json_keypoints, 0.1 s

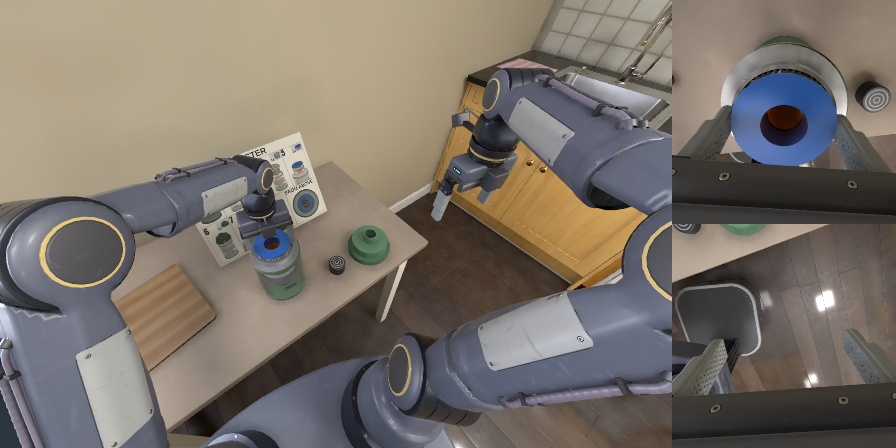R 293 -423 354, 0 0 -100, 0 -100 0, 110. L 479 -43 195, 0 0 -100, 0 -100 0, 91. Base. Camera 43 -33 748, 59 -26 -76, -40 -92 0
{"right": {"points": [293.3, -423.4, 473.7, 293.0, -358.2, 353.8, 293.0, -488.2, 353.6]}, "left": {"points": [479.0, -42.7, 315.0, 478.8, -98.4, 195.2, 478.7, 12.3, 194.9]}, "base": [0.0, 0.0, 0.000]}

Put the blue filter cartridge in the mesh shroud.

{"right": {"points": [293.1, -423.0, 473.8, 293.0, -358.0, 353.8, 293.0, -488.0, 353.8]}, "left": {"points": [478.2, -42.8, 311.4, 478.0, -96.6, 191.6, 477.9, 10.3, 191.3]}}
